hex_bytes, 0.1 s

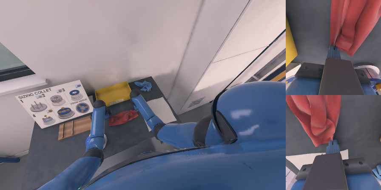R -56 834 434, 1 100 -3, -38 3 93, 2. L -295 831 351, 0 100 0, 37 0 -93, 2. Base. Camera 848, 0 81 58, 100 0 0

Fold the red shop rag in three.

80D8197697A77FB801FBB80581075F836815800FFF800800800
